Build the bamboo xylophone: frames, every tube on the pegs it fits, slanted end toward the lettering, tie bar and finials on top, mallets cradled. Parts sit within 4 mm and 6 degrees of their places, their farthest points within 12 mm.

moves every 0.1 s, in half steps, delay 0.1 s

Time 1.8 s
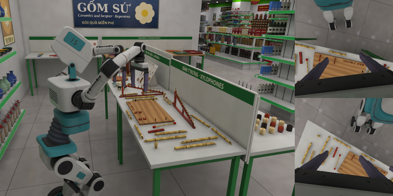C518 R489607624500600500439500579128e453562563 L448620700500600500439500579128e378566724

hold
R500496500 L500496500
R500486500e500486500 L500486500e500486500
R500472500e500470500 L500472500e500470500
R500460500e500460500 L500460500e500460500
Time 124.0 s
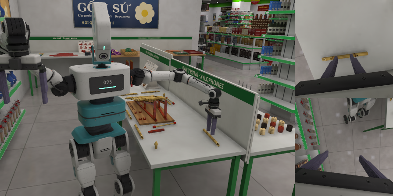C518 R391574458500600500600500503128e351531517 L608673603500600500480500598050e556590656

hold
hold
L500500500502492499481
L500500500502480499500
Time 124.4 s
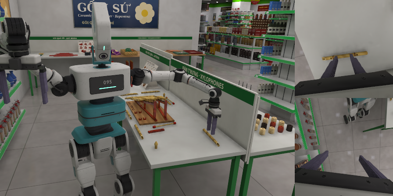C518 R391574458500600500600500503128e351531517 L608672604500600500478500598050e556590656

L502498499500460500500
L503496501500442500500
L503494501500430500500
L501494502500422500500
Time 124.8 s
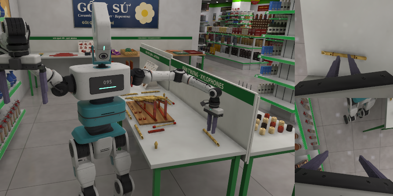C518 R391574458500600500600500503128e351531517 L608672604500600500441500581031e557590656

L501494502500418500500
L503494501500418500500
L503494501500418500500
L503496501500420500500
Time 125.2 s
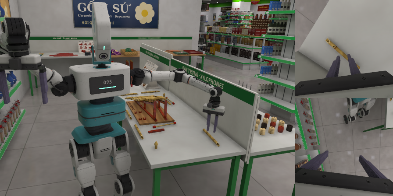C518 R391574458500600500600500503128e351531517 L609670604500600500405499532031e557590656

L503500501500426500500
L502508499500436500500
L502516499500456500500
L500520500500476500500
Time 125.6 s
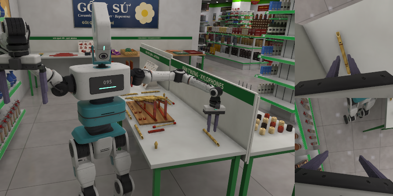C518 R390574458500600500600500503128e351531517 L609672604499600500401499485031e557591655

L500514500500490500500
L500506500
hold
hold
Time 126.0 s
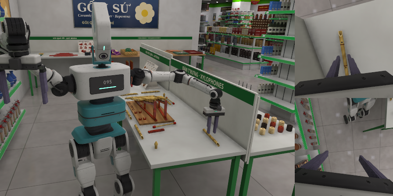C518 R390574458500600500600500503128e351531517 L609674604499600500402499481031e557591655

L500508500
L499520498501500497500
L499530498
L500536500
L501530502
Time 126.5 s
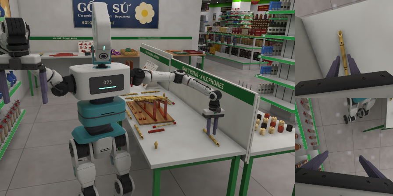C518 R390574458500600500600500503128e351531517 L609679604500600501402500481031e557593654

L500520500
L500510500
hold
hold
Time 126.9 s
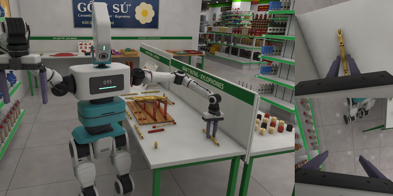C518 R391574458500600500600500503128e351531517 L609683604500600501402501481031e557594654

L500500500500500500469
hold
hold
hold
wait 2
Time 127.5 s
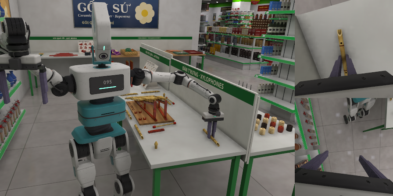C518 R391574458500600500600500503128e351531517 L609683604500600501402501481017e557594654

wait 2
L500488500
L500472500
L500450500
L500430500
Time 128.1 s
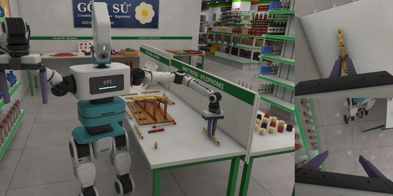C518 R391574458500600500600500503128e351531517 L609677604501600500402501481017e557592655

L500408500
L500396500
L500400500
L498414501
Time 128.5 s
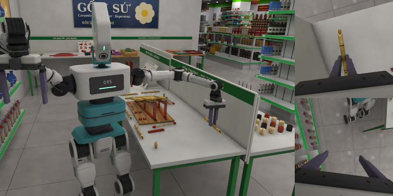C518 R390574458500600500600500503128e351531517 L609655604501600500402501481018e556588657

L500440500
L500464500
L499484498
L500496500
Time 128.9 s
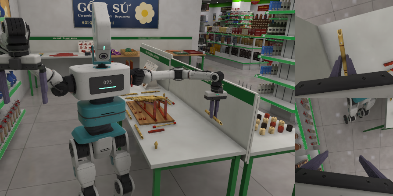C518 R391574458500600500600500503128e351531517 L609646604500600501402501481017e556588657

hold
hold
B500500499
B500500491
B500500479
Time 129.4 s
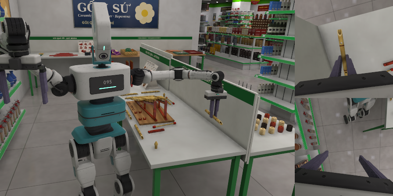C518 R390574458500600500600500502128e350531518 L609646603500600501402501481017e557588655

L499500498500500500500 B500500474
R497500499 B500500482
R500500500 B498500494
L501500502 B492500500
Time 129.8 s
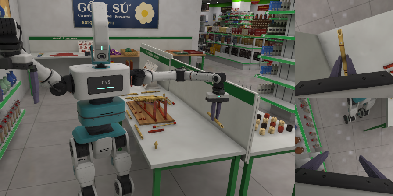C518 R381574461500600500600500496128e345531523 L609646592500600501401501487017e559588648

B483500501
B474500500
B467500500
B460500500
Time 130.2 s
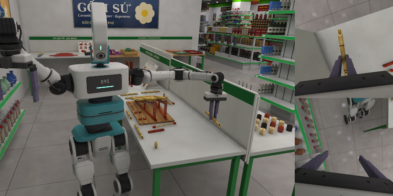C518 R378574468500600500600500497128e341531532 L605646600500600501401500487017e554588658

B453500500
B447500499
B442500499
B438500500
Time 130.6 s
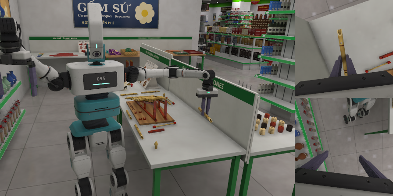C518 R367574487500600500600500496128e330531552 L595646619500600500401500487017e544588678

B435500500
B432500499
B431500499
B430500500
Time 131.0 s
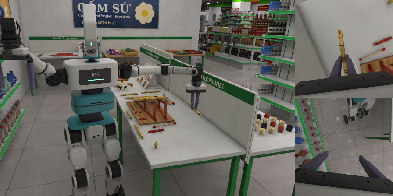C518 R354574513500600500600500496128e316531578 L581646644500600500401500487017e530588704

B431500500
B433500499
B436500499
B439500500
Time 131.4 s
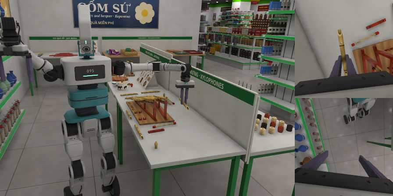C518 R339574540500600500600500496128e302531605 L567646671500600500401500487017e516588730

B443500500
B449500500
B455500500
B462500500
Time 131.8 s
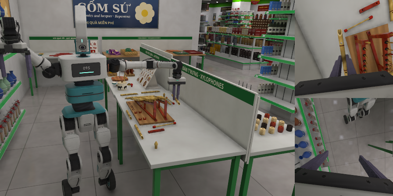C518 R328574562500600500600500496128e292531625 L556646693501600500401501487017e506588751

B469500499
B477500499
B485500500
hold
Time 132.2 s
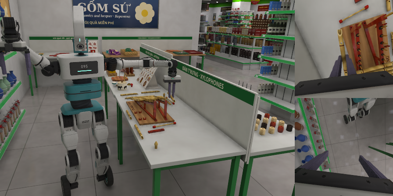C518 R322574573500600500600500496128e286531635 L550646703501600500401501488017e501588760

B499500507
B500500519
R503500501 L501500502 B500500535
B500500549
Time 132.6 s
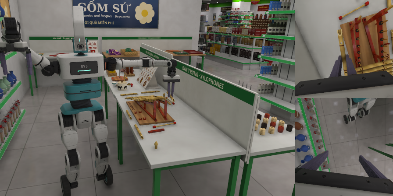C518 R327575572500600500600500500128e291531631 L550646711500600501401501484017e498588767

R504500500 L500500504 B500500560
B500500567
L501500502 B500500569
B499500567
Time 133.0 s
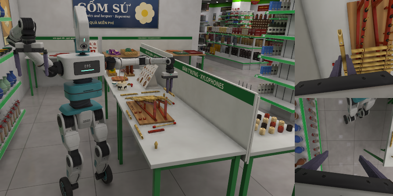C518 R356574566500600500598500519128e310531617 L548646745500600500406501466017e485588792

B499500561
B500500551
L499500498 B500500538
R499500498 B500500523
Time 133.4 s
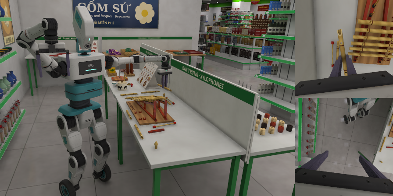C518 R382574567500600500594500535128e326531609 L540646776500600500414500450017e471587810

R497500499 L499500498
R495500499 L500498496
hold
R500500500
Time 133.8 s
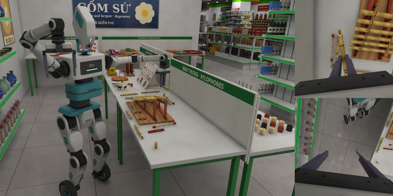C518 R385574567500600500593500538128e327531608 L538646780500600501415500448017e471588811

hold
hold
hold
L500484500
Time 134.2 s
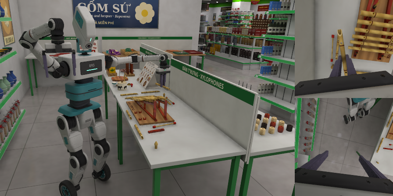C518 R385574567500600500593500538128e327531609 L538646780500600500415500448017e471588811

L498470497500504500500
L491464477500518500500
L484466456500534500500
L477478433500552500500
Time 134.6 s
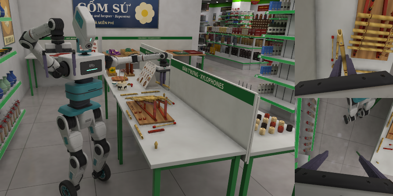C518 R385574567500600500593500538128e327531609 L537640777501600500410501456017e472588810

L470492418500566500500
L466502411501572502500
L468506410499574503500
L468510410498574501500
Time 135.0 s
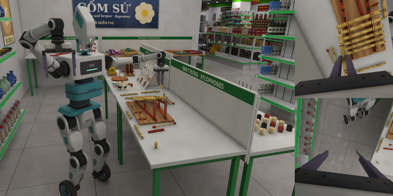C518 R385574567500600500593500538128e327531609 L531638759501600501400501505017e476591805

L466510411498572501500
L466508411500572500500
L467508408500572500500
L468510410499572503500e530514448
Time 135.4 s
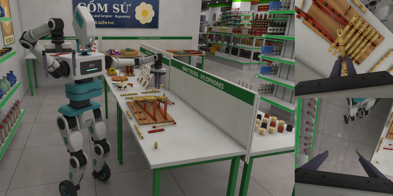C518 R385574567500600500593500538128e327531609 L523640739501600500418501557017e482595796

L469510412499572503500e526512450
L469516416500568500500
L473522426499560498500
L481526448498540501500
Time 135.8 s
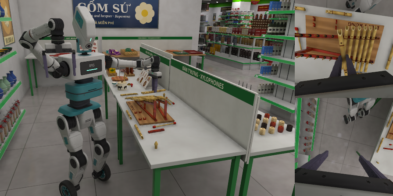C518 R385574567500600500593500538128e327531609 L516643720500600501458500591017e487598784

L489526474498522501500
L497518490
hold
hold
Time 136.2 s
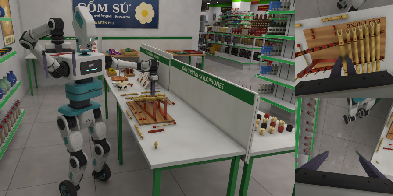C518 R385574567500600500593500538128e327531609 L514648715500600500473500596017e488600782

hold
L501512502
L504524502502500499500
L504532502
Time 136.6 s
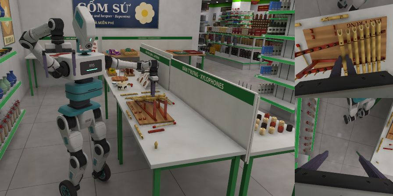C518 R385574567500600500593500538128e327531609 L514650715500600500472500596017e487600783

L502532499
L500526500
L500520500
L500512500
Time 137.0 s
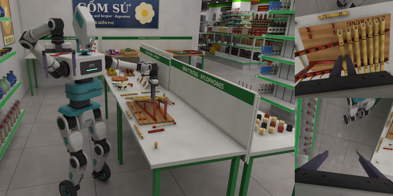C518 R385574567500600500593500538128e327531609 L515656715500600500472500596017e487602783

hold
hold
L500502500
L500500500500500500510
L500500500500500500505
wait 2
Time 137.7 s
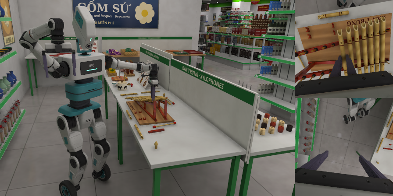C518 R385574567500600500593500538128e327531609 L515656715500600500472500596019e487602783

hold
hold
L500474500500500500504
L499448505500500500509
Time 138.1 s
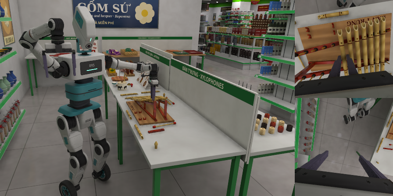C518 R385574567500600500593500538128e327531609 L515654715500600500472500596022e487602783

L493448523
L483466550
L473488581
L467508605
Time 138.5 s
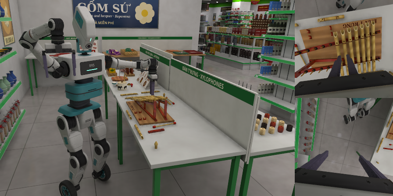C518 R385574567500600500593500538128e327531609 L511646725501600500472500596022e483597793

L463522615
L461528616
L461530616
L461528616
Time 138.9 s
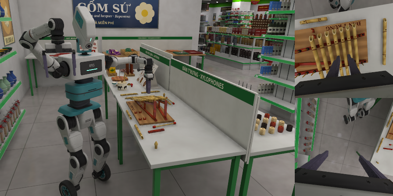C518 R385574567500600500593500538128e327531608 L503652751501600500473500596031e465584816

L462528617e398424560
L464530616
L463530615
L462530617501498502500
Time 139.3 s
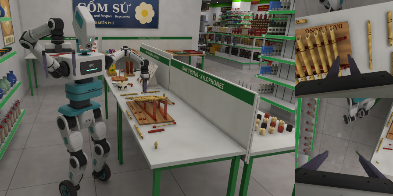C518 R385574567500600500593500538128e327531608 L495659776501600500473500596031e443568826

L462530617
L465532614e429474509
L467540603e448490507
L472546586
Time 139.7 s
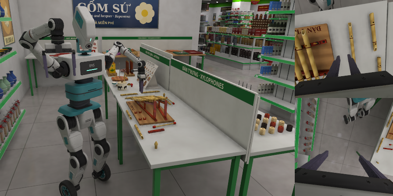C518 R385574567500600500593500538128e327531609 L487666800500600499472501596031e428562829

L483544554
L493534523
L497518506
hold
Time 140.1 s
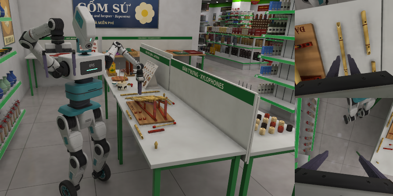C518 R385574567500600500593500538128e327531608 L485674808500600500472500596031e427562829

L500500500
hold
L502502499
L503508498
L504518495
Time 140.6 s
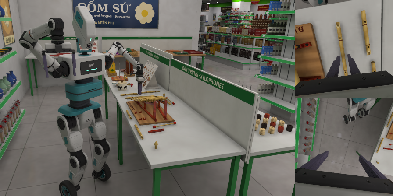C518 R385574567500600500593500538128e327531608 L485674808500600500472500596031e428563829

L504530495
L502538496
L502532499
L500520500
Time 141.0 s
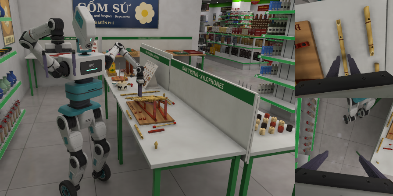C518 R385574567500600500593500538128e327531608 L485681807500600500472500596031e433565829

L500510500
hold
L500500500
L500498500500500500469
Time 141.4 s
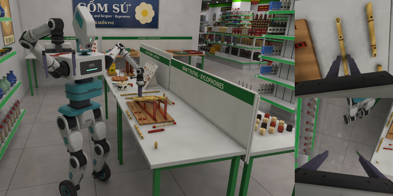C518 R385574567500600500593500538128e327531608 L485683807500600500472500596031e433565829

hold
L500500500
hold
hold
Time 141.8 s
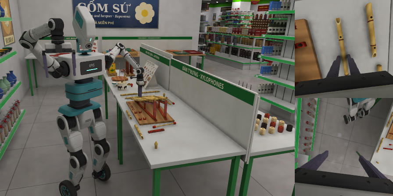C518 R385574567500600500593500538128e327531608 L485683807500600500472500596017e433565829

hold
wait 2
L500486500
L501472497
L506456483
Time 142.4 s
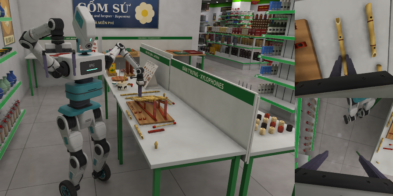C518 R385574567500600500593500538128e327531608 L486681807500600500472500596017e432564829

L513446460e491496501
L525444432e513508499
L533448411
L537454397500502500500
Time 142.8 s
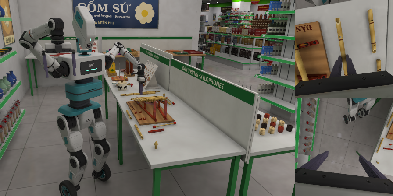C518 R385574567500600500593500538128e327531609 L490669796500600500472500596017e434565828

L537460397
L535468405
L529478418
L520494444
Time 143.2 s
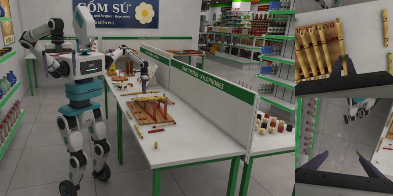C518 R385574567500600500593500538128e327531608 L497661775500600501472499596017e449572825

L512508470
L505508488
hold
hold
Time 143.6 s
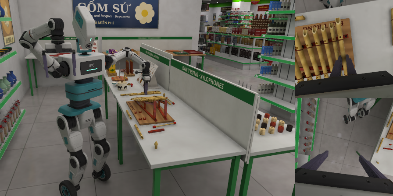C518 R385574567500600500593500538128e327531608 L499661768500600500472500596017e452574823

L498512501
L498524501
L500532500
L501534502
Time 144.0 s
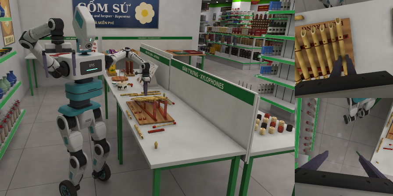C518 R385574567500600500593500538128e327531608 L499665769500600500472500596017e453575823

L500528500
L500520500
L500512500
hold
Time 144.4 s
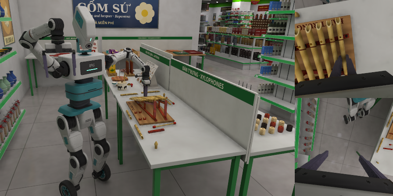C518 R385574567500600500593500538128e327531608 L499671769500600500472500596017e455576822

hold
L500500500498500501510
L500500500498500501504
L500502500500500500500
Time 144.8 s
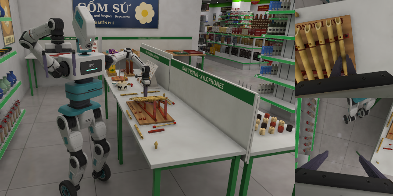C518 R385574567500600500593500538128e327531608 L499670769500600500472500596017e454575822

hold
hold
hold
hold
hold
